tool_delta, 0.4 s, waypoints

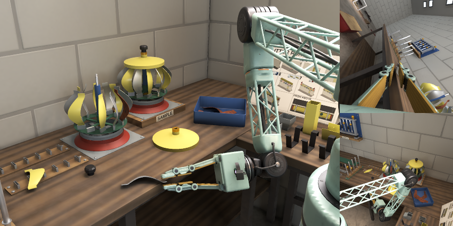R -7 582 861, -97 2 -23, -13 -86 49, 19. Base. Camera 1371, 0 38 92, 100 1 0

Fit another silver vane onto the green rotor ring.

R500500500500500500481 B500500500
